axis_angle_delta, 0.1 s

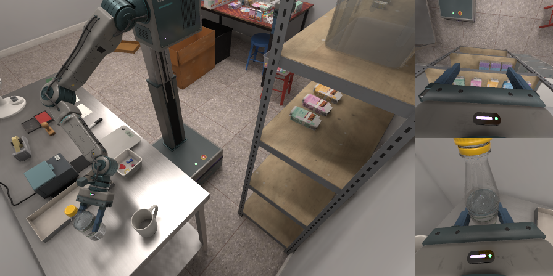R 463 -785 983, 45 -78 -43, -87 -50 0, 56. L 450 377 1261, 0 0 -100, 0 100 0, 110. Camera 957 -681 1740, -46 46 -76, 73 68 -3

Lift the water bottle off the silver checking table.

right position: 0.0 0.0 0.7; rotation: -0.93 0.27 -0.23 0.2; gripper: 5.2
left position: 0.0 0.0 0.0; rotation: -0.72 -0.68 -0.11 0.1
